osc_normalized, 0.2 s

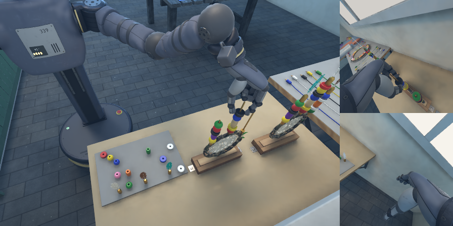R 540 -219 1035, 0 0 -100, 100 0 0, 96, tips 15 -12 123, 21 106 124, 4 106 125, -13 107 122, -28 104 102. L 715 476 1015, 17 -10 -98, -54 -84 -1, 12, tips 16 -26 124, 15 -64 126, 7 -43 67, -10 -41 60, -22 -40 55. Base. Camera 907 179 1362, -57 27 -77, 41 91 2

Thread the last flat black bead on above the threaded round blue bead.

[0.000, 0.000, 0.000, 0.000, 0.000, 0.000, -1.00, 0.000, 0.000, 0.000, 0.000, 0.000, 0.000, 0.000, 0.000, 0.000, 0.000, 0.000, 0.000, 0.000, 0.000, 0.000, 0.002, 0.004, -0.024, 0.000, 0.000, 0.000, 0.69, -0.001, 0.021, 0.000, 0.001, -0.027, 0.002, 0.000, 0.000, 0.000, 0.000, 0.000, 0.000, 0.000, 0.000, -0.011, 0.000, 0.000, 0.000]
